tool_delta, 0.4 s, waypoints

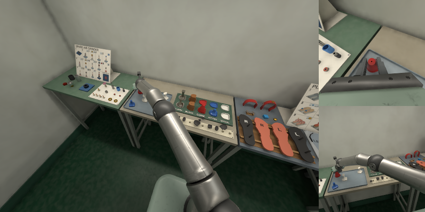R -171 642 789, -20 70 69, 96 0 28, 28. Base. Camera 707, 0 75 66, 100 0 0

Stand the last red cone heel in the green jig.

R504500496500500500490 B500500500
